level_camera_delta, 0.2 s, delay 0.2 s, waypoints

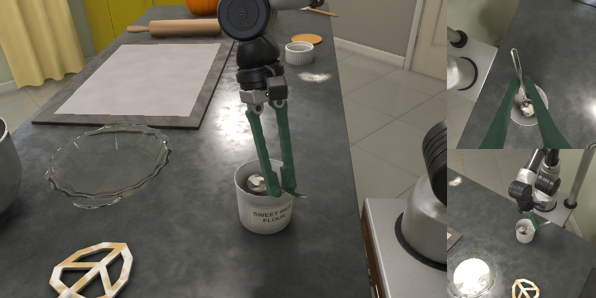R 62 406 482, 15 94 -30, -91 1 -42, 7. Camera 520, -4 57 82, 100 7 0

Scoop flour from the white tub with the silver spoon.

R506502488529499514493
